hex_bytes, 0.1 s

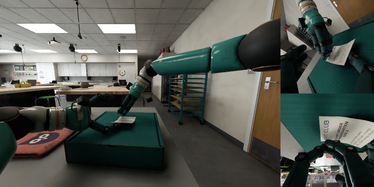R -83 142 408, -56 83 -1, 1 -1 -100, 0, tips 0 -6 145, 12 3 146, -12 3 146. L -102 117 343, 69 12 71, 42 73 -54, 98, tips 0 58 145, 12 -57 147, -12 -57 147. Base. Head -3 8. Camera 241, 0 14 99, 100 0 0

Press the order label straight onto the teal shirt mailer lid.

8258427C6800800800FFF8008008008008008008008008007F57F57FB8008008002BE800800800800800800800800800800800800800800
